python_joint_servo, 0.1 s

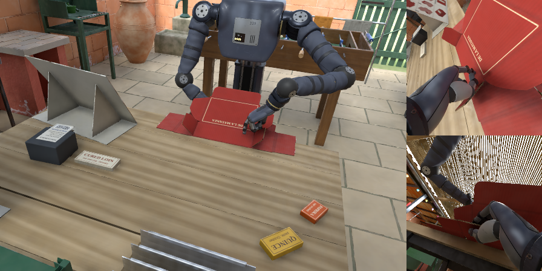R joints 25 12 -108 70 -117 -87 141, 330 109 783, 74 68 0, -1 1 100, 0, tips 14 39 124, 18 51 124, 3 51 125, -13 52 121, -29 50 110. L joints 52 44 -60 95 82 -73 -44, 503 173 827, 0 17 -98, -10 98 17, 0, tips 33 -78 94, 29 -106 123, 6 -41 64, -9 -37 59, -22 -38 55. Torso joints 674. Base. Camera 1536 271 1422, -81 -26 -52, -33 94 5
right.servo_j([0.438, 0.206, -1.884, 1.228, -2.037, -1.512, 2.457])
right.gripper.move(0.000)
right.move_thumb(0.014, 0.039, 0.124)
right.move_index(0.018, 0.051, 0.124)
right.move_middle(0.003, 0.051, 0.125)
right.move_ring(-0.013, 0.052, 0.121)
right.move_little(-0.029, 0.050, 0.110)
left.servo_j([0.904, 0.770, -1.050, 1.660, 1.426, -1.270, -0.763])
left.gripper.move(0.000)
left.move_thumb(0.033, -0.078, 0.094)
left.move_index(0.029, -0.106, 0.123)
left.move_middle(0.006, -0.041, 0.064)
left.move_ring(-0.009, -0.037, 0.059)
left.move_little(-0.022, -0.038, 0.055)
torso.move(0.674)
base.move(0.000, 0.000, 0.000)

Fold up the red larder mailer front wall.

right.servo_j([0.440, 0.201, -1.877, 1.216, -2.028, -1.515, 2.469])
right.move_thumb(0.015, 0.066, 0.112)
right.move_index(0.020, 0.038, 0.119)
right.move_middle(0.004, 0.043, 0.121)
right.move_ring(-0.013, 0.051, 0.121)
right.move_little(-0.027, 0.046, 0.108)
left.servo_j([0.906, 0.763, -1.065, 1.647, 1.417, -1.285, -0.779])
left.move_index(0.033, -0.102, 0.124)
left.move_little(-0.022, -0.037, 0.055)
base.move(0.000, 0.000, -0.001)
